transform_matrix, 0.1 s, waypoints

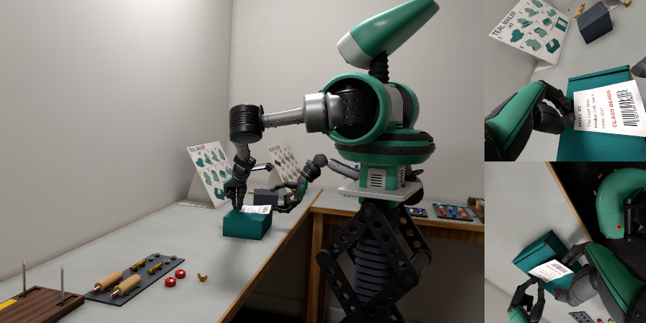R 392 -122 925, 81 52 -26, -22 -14 -96, 53, tips 15 16 124, 23 82 124, 6 86 124, -10 40 66, -21 39 60. L 515 -52 885, 2 -2 -100, -74 67 -3, 4, tips 21 -39 124, 24 -58 125, 6 -57 125, -10 -40 66, -21 -39 60. Base. Camera -358 1412 1292, 50 -85 -14, -86 -51 5
right matrix: 0.537 -0.224 0.813 0.392 -0.843 -0.139 0.519 -0.122 -0.003 -0.965 -0.263 0.925; gripper: 0.053; thumb: 0.015 0.016 0.124; index: 0.023 0.082 0.124; middle: 0.006 0.086 0.124; ring: -0.010 0.040 0.066; little: -0.021 0.039 0.060
left matrix: -0.675 -0.737 0.024 0.515 -0.738 0.675 -0.017 -0.052 -0.003 -0.029 -1.000 0.885; gripper: 0.004; thumb: 0.021 -0.039 0.124; index: 0.024 -0.058 0.125; middle: 0.006 -0.057 0.125; ring: -0.010 -0.040 0.066; little: -0.021 -0.039 0.060
base: 0.000 0.000 0.000

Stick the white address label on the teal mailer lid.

right matrix: 0.551 -0.226 0.804 0.378 -0.835 -0.146 0.531 -0.146 -0.003 -0.963 -0.269 0.933; gripper: 0.051; thumb: 0.015 0.015 0.124; index: 0.024 0.081 0.125; middle: 0.006 0.080 0.125; ring: -0.010 0.040 0.065
left matrix: -0.673 -0.739 0.025 0.515 -0.739 0.673 -0.009 -0.048 -0.011 -0.025 -1.000 0.875; gripper: 0.011; thumb: 0.012 -0.033 0.125; index: 0.024 -0.058 0.126; middle: 0.006 -0.059 0.125; little: -0.021 -0.039 0.059
base: 0.000 0.000 0.001
